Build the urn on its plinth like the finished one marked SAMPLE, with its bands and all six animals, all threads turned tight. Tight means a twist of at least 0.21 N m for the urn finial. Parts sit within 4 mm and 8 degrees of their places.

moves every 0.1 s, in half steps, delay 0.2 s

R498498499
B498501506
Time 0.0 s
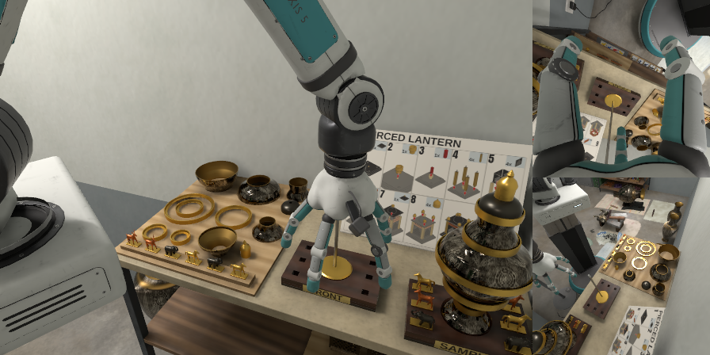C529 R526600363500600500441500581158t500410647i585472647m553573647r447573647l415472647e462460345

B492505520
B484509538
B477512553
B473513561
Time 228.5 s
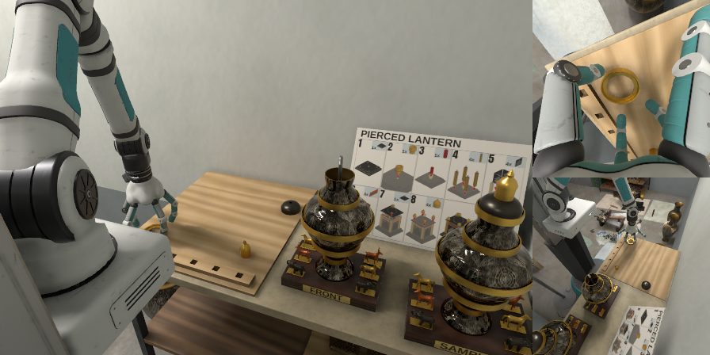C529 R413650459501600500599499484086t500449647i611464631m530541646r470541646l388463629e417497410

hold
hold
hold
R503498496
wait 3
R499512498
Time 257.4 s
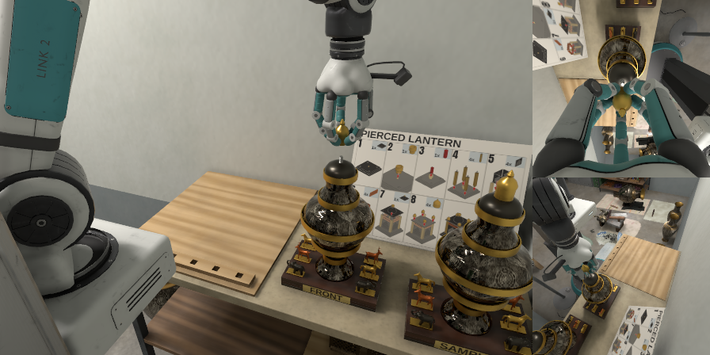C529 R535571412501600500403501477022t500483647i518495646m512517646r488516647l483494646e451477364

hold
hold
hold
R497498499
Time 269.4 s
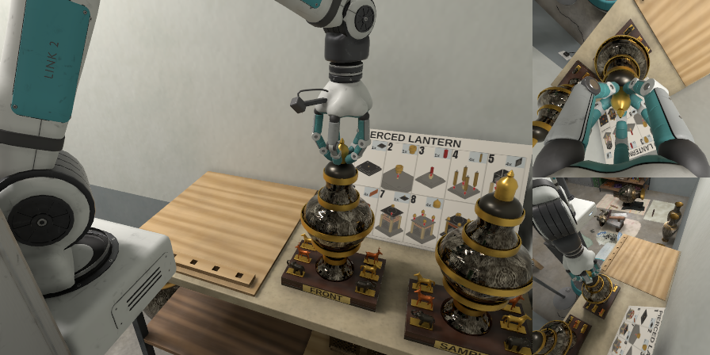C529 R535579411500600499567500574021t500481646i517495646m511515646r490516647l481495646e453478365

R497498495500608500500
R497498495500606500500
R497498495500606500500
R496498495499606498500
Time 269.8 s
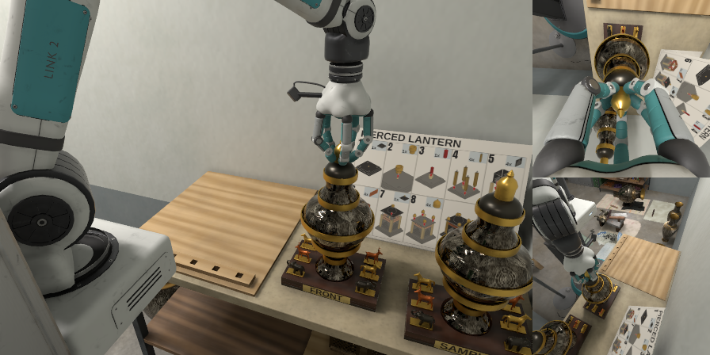C529 R535579411500600499600500505021t500481646i518495646m511515646r490516647l482495646e453478365

R496498495499606498500
R496498495500606500500
R496498495500608500500t500510495i484506491r510484490
R496498495500608500500
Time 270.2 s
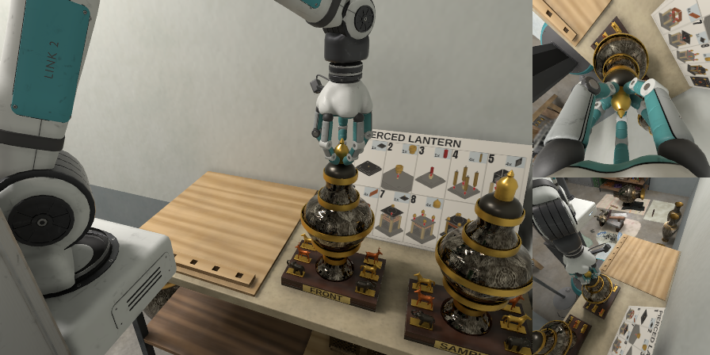C529 R535580411501600499575499434021t500481646i518495647m511515646r490516647l482495646e453478365

R496498495500606500500
R496498495500606500500
R496498497499606498500
R496498497499608498500
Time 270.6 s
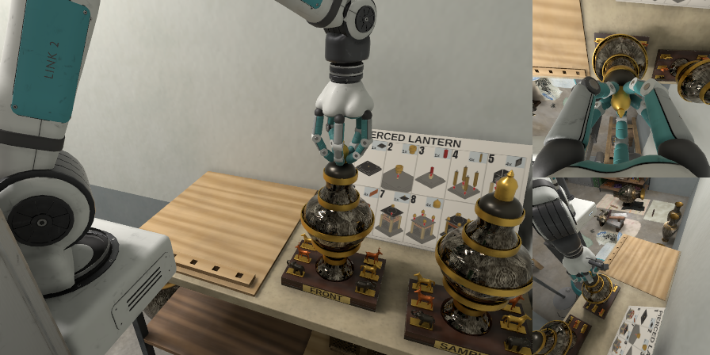C529 R535580411500600499506499400021t500481646i518495647m511515646r490515647l482494646e453478365

R496498497500608500500
R496498497500594500500
R496498497500554500500
hold
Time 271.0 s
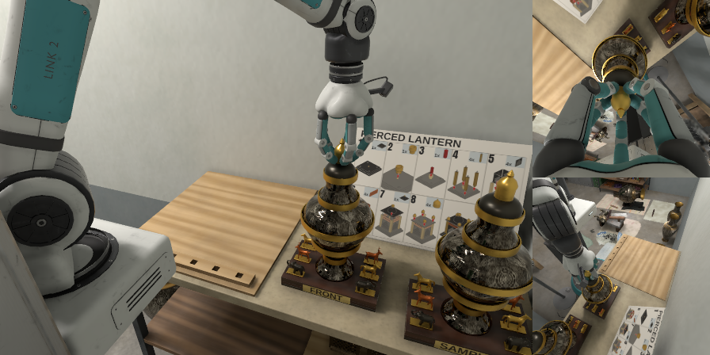C529 R535580411500600499436499423021t500481646i517495647m511514646r489515647l481494646e453478365

R496498497500502500500i484507490r510484489l514504492
hold
hold
Rt500507497i489505495m494494496r507489494l509503496
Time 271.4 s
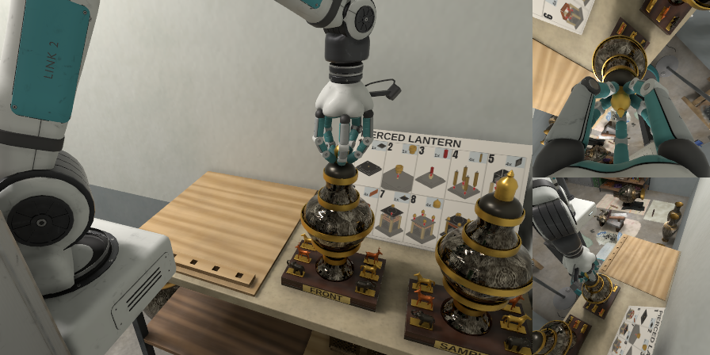C529 R535580411500600499430500429021t500481646i517495646m511514646r489515647l481494646e453478365

Rt500502499i497501499m499498499r502497499l502501499
Rt500499500i501500500m501500500r500501500l499500500
Rm500501500
Rt500500499i501500499m500501499r500501499
Rt500499499m500501499r499501499l499500499
Rt500497500i503499500m502503500r498503500l497499500
Rt500495500i506498500m503505500r496505500l495498500
Rr497504500l496499500
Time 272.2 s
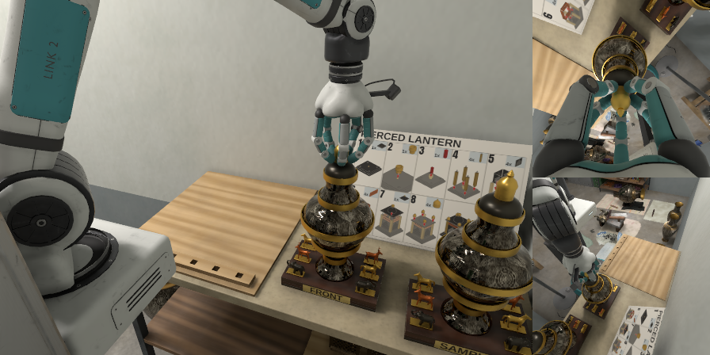C529 R535580411500600499430499428026t500477646i520493647m512516646r488517647l479493646e453478365

Rt500499500i503499500l498499500
R499498498500488500500
R499498498500448500500
R499498498500412500500
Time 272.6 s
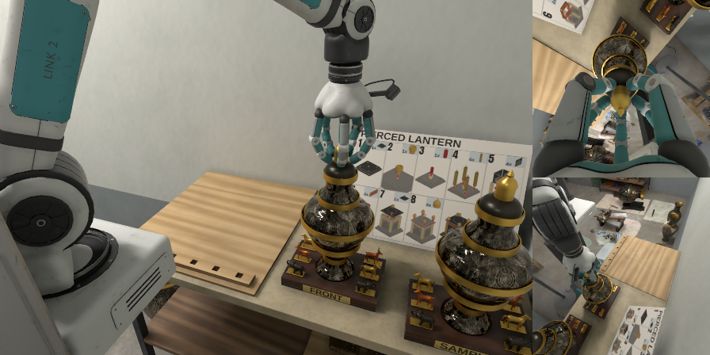C529 R535580411500600499433499426035t500474647i525492647m515520646r485521647l476492646e453478365

R499498498500396500500
R499498498501394502500
R499498498501394502500
R499498498500394500500
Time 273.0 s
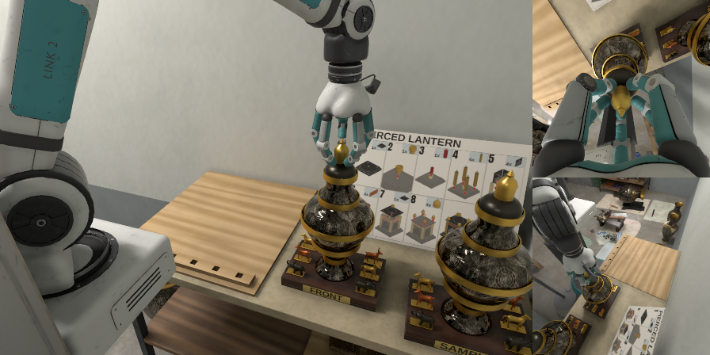C529 R535580411500600499496499400035t500475647i525492647m515521646r485521647l476492646e453478365

R498498496500392500500
R498498496499392503500
R499498498499394503500
R499498498500394500500
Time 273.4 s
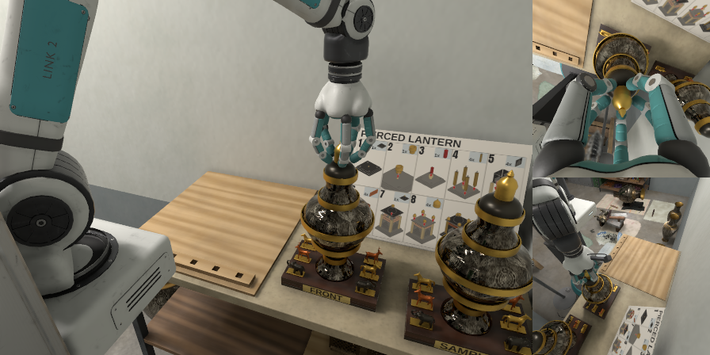C529 R535579411500600499568499427035t500475647i525492647m515521646r485521647l476492646e453478365

R499498498500394500500
R499498498501394502500
R499498498501394502500
R499498498500394500500
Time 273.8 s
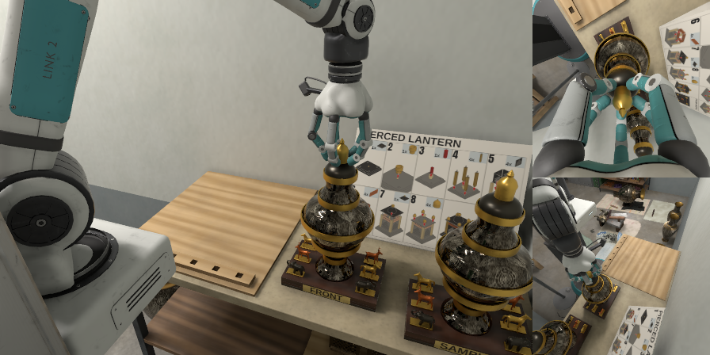C529 R535579411500600499600500496035t500475647i525492647m515521646r485521647l476492646e453478365

R497498499500394500500
R497498499498394501500
R499498498498394501500
R499500498501392502500
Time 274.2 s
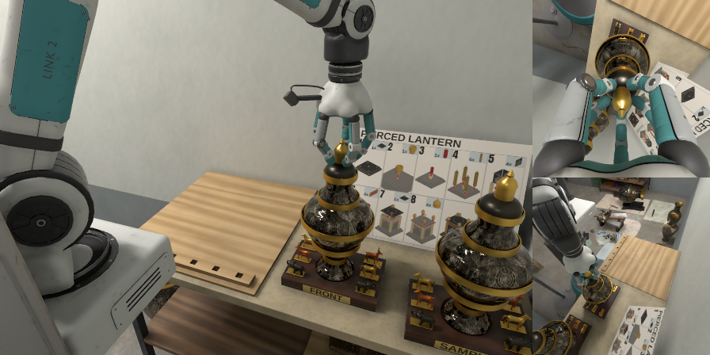C529 R535579411501600499574500568035t500475647i525492647m515521646r485521647l476492646e452478365

R498500496501392502500
R498498496500394500500
R499496498500394500500
R499498498498394501500
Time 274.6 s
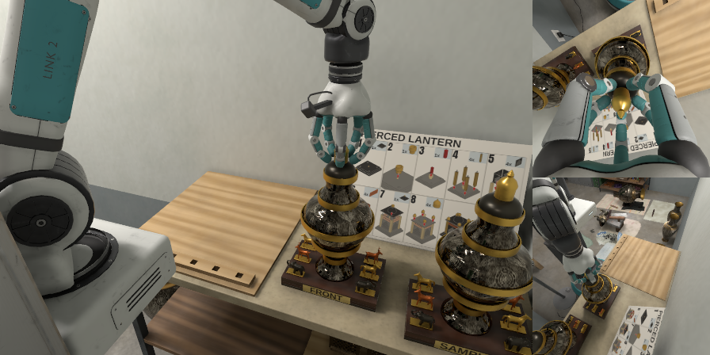C529 R535580411500600499504501600035t500475647i525492647m515521646r485521647l476492646e452478365

R499498498498394501500
R499498498501394502500
R499498498501394502500
R499500498500394500500
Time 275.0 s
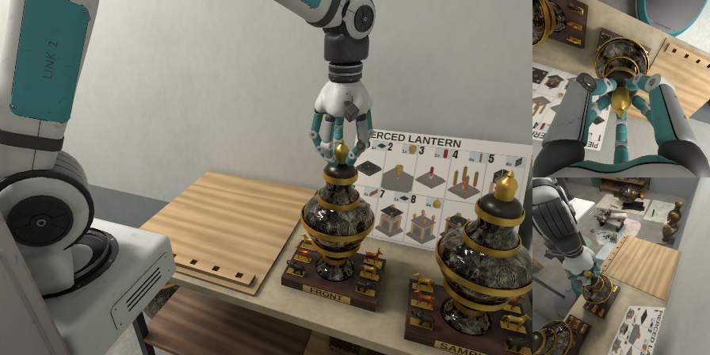C529 R535579411500600499432501574035t500475647i525492647m515521646r485521647l476492646e453478365

R497498499500394500500
R497498499500394500500
R499498498500396500500
R498498496500428500500
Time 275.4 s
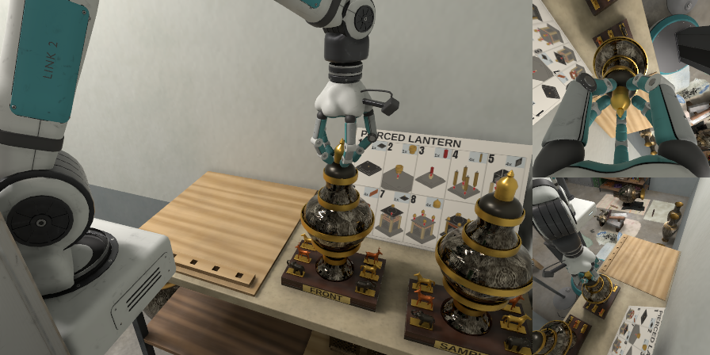C529 R535579411500600499400501505035t500475647i525492647m515521646r485521647l476492646e452478365

R498498496500470500500
hold
Rt500501500i499500500r500499500l501500500
Rt500504500i496501500m498497500r502496500l504501500
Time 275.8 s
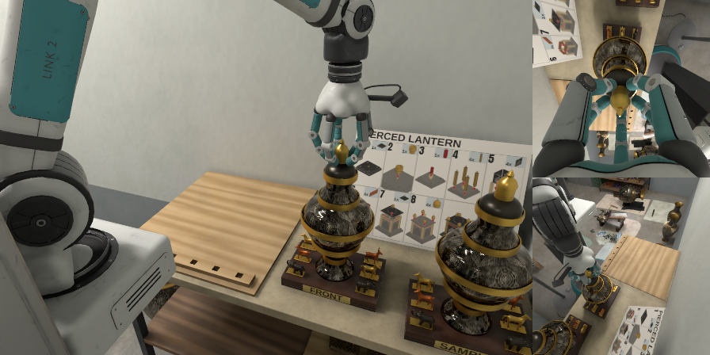C529 R535579411501600499404500473035t500475647i525492647m515521646r485521647l476492646e452478365

Rt500505500i495502500r503496500
Rt500505500i495502500r503496500l504502500
Rt500501500i495502500m498497500r503496500l505502500
Rt500499500i495502500m498497501r503496500
Ri495502500m498497501r503496500l500500499
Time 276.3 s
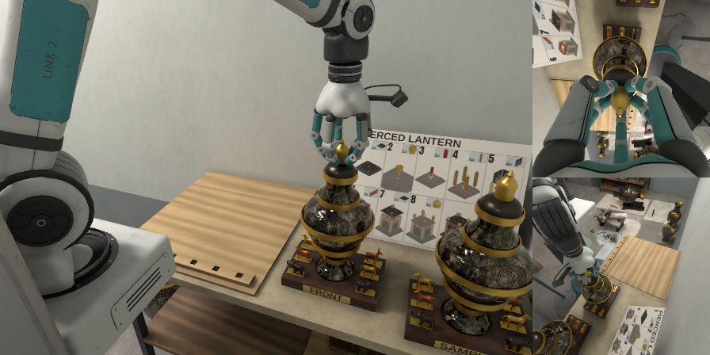C529 R535579411501600499404500473027t500479647i520494647m513518646r488517647l479493647e452478365

Ri499500499m497496500r500500499l500500499
Rm497495500
Rm496495500
Rt500504498i493503497m497496497r505494497l505502498
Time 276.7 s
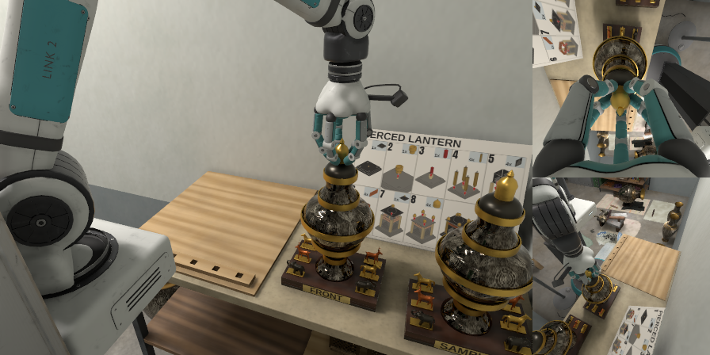C529 R535579411501600499404500473025t500477647i519494648m511515647r488516647l479493647e452478365

Rt500508496i487504494m494491493r508489495l511504495
R500498500500502500500t500512494i482506491m491487489r511485491l516506491
R500498500500534500500
R499498498500576500500
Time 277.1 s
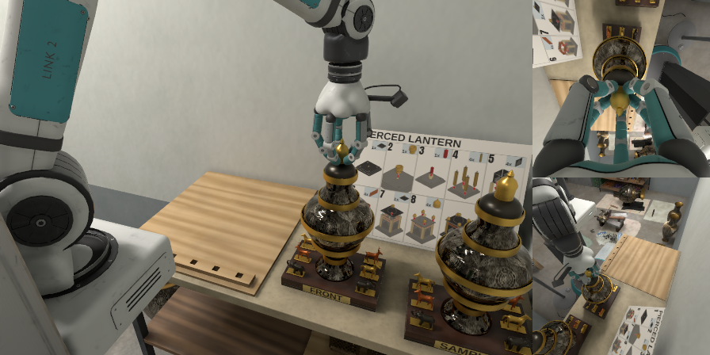C529 R535579411500600499404500474021t500479646i517494647m510514647r489514646l480493646e452478365

R499498498502600499500l514504492
R499498498501606497500m490488492
R501498497499606498500
R501498497500606500500
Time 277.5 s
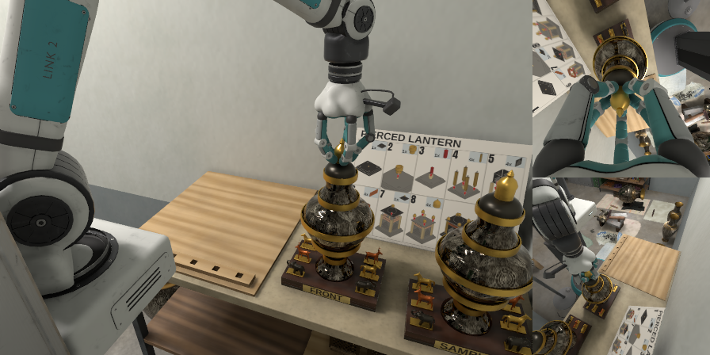C529 R535580411501600499407501537021t500479646i517494647m510513646r490515646l480494646e452478365

R500498496500608500500
R500498496499608498500
R500498496499606498500i484507491r509485491l515503493
R499498494501606497500
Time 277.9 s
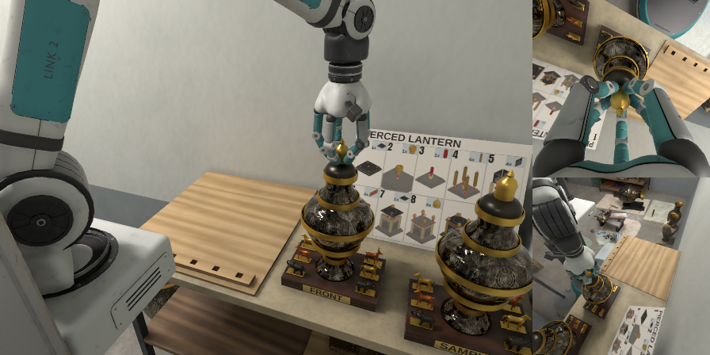C529 R535580411500600499461501592021t500480646i517494647m510514647r490515646l480494646e453478365

R499498494501608497500
R499498494500608500500
R499498494500606500500t500509496i483506490m491488492r510484490l515502492
R497498495500606500500
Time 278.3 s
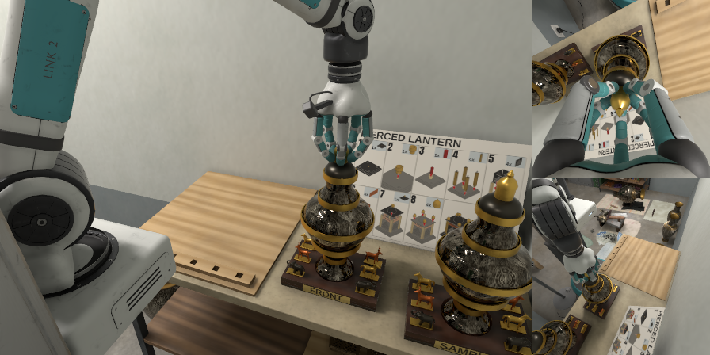C529 R535580411501600499537500593021t500480646i517495647m510514647r490515647l480494646e453478365

R497498493499606498500
R497498493500606500500
R497498493500606500500
R495498494500608500500
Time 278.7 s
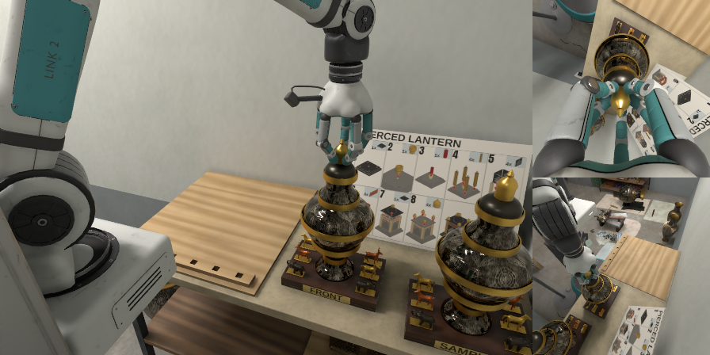C529 R535580411501600500592500540021t500480646i517495647m510514647r490515647l481494646e453478365

R495498494500608500500
R495498494500606500500
R496498495500606500500
R494498496500608500500
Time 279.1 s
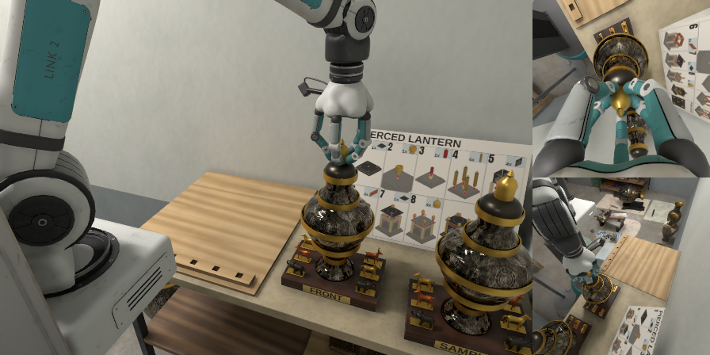C529 R535580411501600500593499463021t500480646i518495647m510514647r490515647l481494646e453478365

R494498496500608500500
R494498496500606500500
R495498498500606500500i482507489m490489492
R495498498500606500500
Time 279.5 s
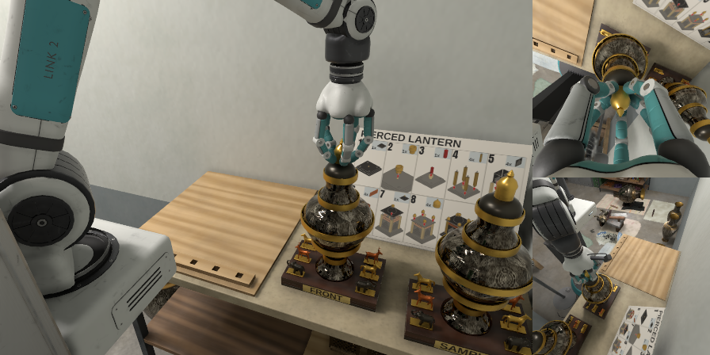C529 R535580411501600500540499408021t500480646i517495647m510514647r490515647l481494646e453478365

R495498498500606500500
R495498498500606500500
R496498500500606500500
R497498499500588500500
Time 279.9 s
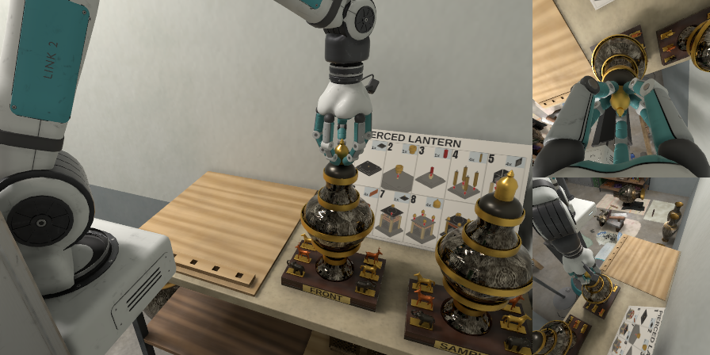C529 R535580411501600499464500407021t500480646i517495647m510514647r490515647l481494646e453478365

R497498499500546500500m490490492r510484489l514504492
R497498499500514500500
hold
Rm491490493
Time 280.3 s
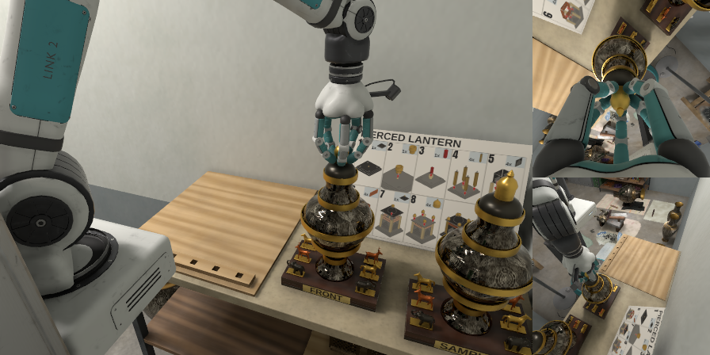C529 R535580411500600499430500428021t500480646i517495647m510514647r490515647l481494646e453478365

Rt500505498i490504495m495495497r506491495l508502497
Rt500501500i499500500m499499500r501499500l501500500
Rt500499500i501500500m500501500r500501500l499500500
hold
Rt500499499i500500499m500501499r499500499l499500499
Ri500500499m500501499r499500499
Rt500495499i504499499m502503499r497503499l496498499
Rt500496500l496499500
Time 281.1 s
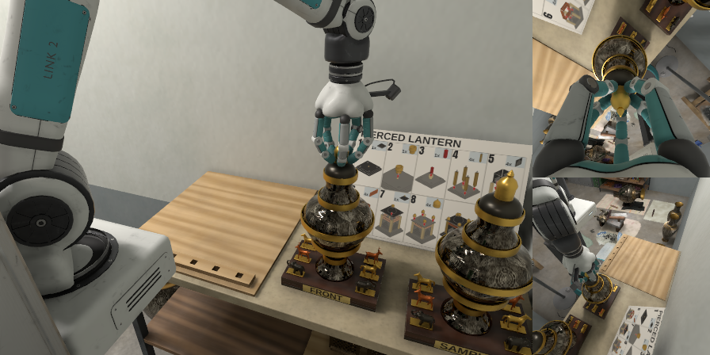C529 R535580411500600499430500428025t500478646i520494647m511516647r489517647l479493646e453478365

Rt500497500i504499500r498503500l497499500
Rt500500501i503499500m503503500r498503500l499500500
R499498498500480500500l500500501
R499498498500440500500
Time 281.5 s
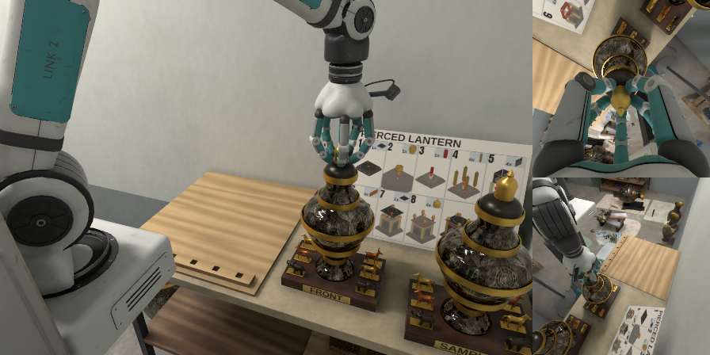C529 R535580411500600499430500428032t500474646i524493646m513519646r486520646l476492646e453478365

R501498497500408500500r499500501
R500498496500394500500
R498498496500394500500
R499498498501394502500
